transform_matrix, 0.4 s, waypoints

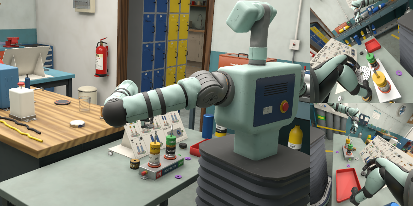R 381 -272 229, -37 21 -91, 50 87 0, 36, tips 13 6 94, 13 73 95, 5 37 62. L 365 214 209, -24 -12 -96, -48 88 1, 24, tips 13 -14 91, 13 -64 92, 5 -38 53. Base. Camera -837 1138 722, 76 -60 -26, -61 -79 4
right matrix: -0.783 0.501 -0.368 0.381 0.455 0.865 0.210 -0.272 0.424 -0.003 -0.906 0.229; gripper: 0.036; thumb: 0.013 0.006 0.094; index: 0.013 0.073 0.095; middle: 0.005 0.037 0.062
left matrix: -0.847 -0.476 -0.238 0.365 -0.461 0.879 -0.120 0.214 0.266 0.008 -0.964 0.209; gripper: 0.024; thumb: 0.013 -0.014 0.091; index: 0.013 -0.064 0.092; middle: 0.005 -0.038 0.053
base: 0.000 0.000 0.000

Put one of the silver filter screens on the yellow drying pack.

right matrix: -0.784 0.500 -0.367 0.380 0.453 0.866 0.213 -0.272 0.424 0.001 -0.906 0.229; thumb: 0.013 0.006 0.095; index: 0.013 0.073 0.094; middle: 0.005 0.037 0.061
left matrix: -0.846 -0.480 -0.234 0.367 -0.464 0.877 -0.122 0.210 0.264 0.005 -0.965 0.209; gripper: 0.009; thumb: 0.014 -0.020 0.089; index: 0.014 -0.058 0.090
